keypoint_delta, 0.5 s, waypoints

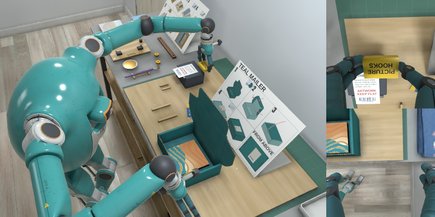R 64 893 433, 27 95 14, 42 1 -91, 126, tips 0 -86 139, 12 84 141, -12 85 140. L 222 961 1192, 8 100 4, 33 1 -94, 63, tips 0 41 145, 12 -40 146, -12 -39 146. Base. Camera 1091, 0 74 68, 100 0 0

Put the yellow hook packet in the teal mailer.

R500500501500500499500500499t500499499i500500500m500500500 L419497408472500502525501481t500479497i500518497m500518497 B500500500
